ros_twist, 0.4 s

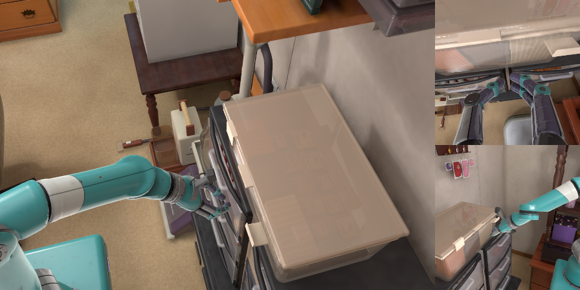R 470 96 134, 74 -6 -67, -9 -100 -1, 8, tips 0 -12 122, 10 11 123, -10 11 123. Camera 345 -304 946, 16 55 -82, 96 -27 1

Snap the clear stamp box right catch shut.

twist: {linear: {x: 0.033, y: -0.172, z: -0.021}, angular: {x: 0.01, y: -0.01, z: -0.17}}
gripper: {position: 0.008}
thumb: {thumb_x: 0.000, thumb_y: 0.000, thumb_z: 0.000}
index: {index_x: 0.000, index_y: 0.000, index_z: 0.000}
middle: {middle_x: 0.000, middle_y: 0.000, middle_z: 0.000}
